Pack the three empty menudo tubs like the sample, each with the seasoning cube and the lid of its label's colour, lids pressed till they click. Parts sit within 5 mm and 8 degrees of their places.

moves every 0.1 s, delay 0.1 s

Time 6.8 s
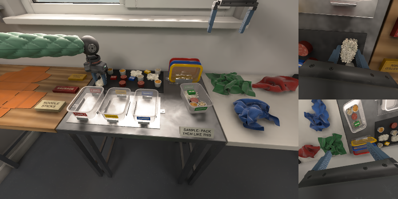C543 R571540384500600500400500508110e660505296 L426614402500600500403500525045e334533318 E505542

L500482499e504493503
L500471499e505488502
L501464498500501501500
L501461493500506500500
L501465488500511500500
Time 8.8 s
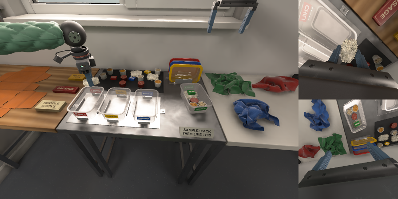C543 R571540384500600500400500508110e660506296 L426594375500600500467500594045e323531303 E505542

L501499481500519500500
L501504480500519500500
L501509481500518500500
L501515487500513500500e500505501
L501517493500507500500e502503504
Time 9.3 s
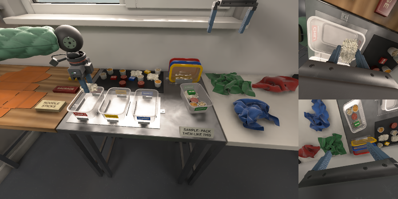C542 R571540384500600500400500508110e660506296 L426596365500600500502500600045e319535298 E505542

L501512496
L501504498500501500500
hold
hold
hold
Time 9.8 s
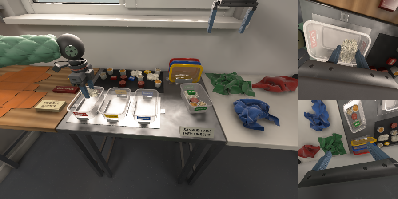C543 R571540384500600500400500508110e660506296 L427601364500600500508500600045e319536298 E505542

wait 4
L501508499
L501517499500500501500
L501521499
L500519499
L500515499
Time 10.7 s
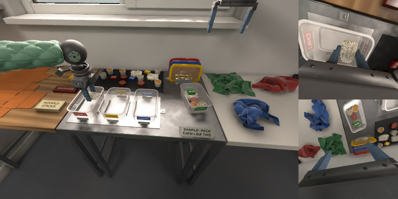C542 R571540384500600500400500508110e660506296 L427608364500600500508500600045e320537299 E505542

L501511499
hold
L501500499500500500513
hold
hold
